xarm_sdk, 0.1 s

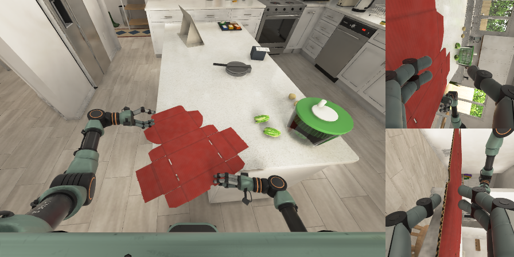R 334 -110 5, 16 97 -17, 3 17 99, 23, tips 0 -21 145, 12 19 147, -12 19 147. L 620 209 109, 28 -92 -26, 8 -25 97, 50, tips 0 34 146, 12 -33 147, -12 -33 146. Base. Head 0 52. Camera 128 0 647, 62 0 -79, 0 -100 0
right.set_servo_cartesian([333.7, -109.5, 5.1, 99.9, -0.2, 170.6])
right.set_gripper_position(156)
right.move_thumb(0.0, -20.9, 145.3)
right.move_index(11.5, 19.4, 146.6)
right.move_middle(-11.5, 19.4, 146.6)
left.set_servo_cartesian([620.0, 209.4, 109.1, 105.0, 0.1, 16.9])
left.set_gripper_position(335)
left.move_thumb(0.0, 34.0, 145.7)
left.move_index(11.5, -32.9, 146.5)
left.move_middle(-11.5, -32.8, 146.2)
base.move(0.0, 0.0, 0.0)
head.move(-0.1, 51.9)

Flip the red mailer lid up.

right.set_servo_cartesian([333.2, -110.7, 4.5, 99.9, -0.2, 170.6])
right.set_gripper_position(160)
right.move_thumb(0.0, -21.1, 145.4)
right.move_index(11.5, 19.3, 146.7)
right.move_middle(-11.5, 19.3, 146.7)
left.set_servo_cartesian([619.8, 209.3, 109.2, 105.1, 0.1, 16.9])
left.set_gripper_position(334)
left.move_thumb(0.0, 33.6, 145.5)
left.move_index(11.5, -33.0, 146.4)
left.move_middle(-11.5, -32.9, 146.2)
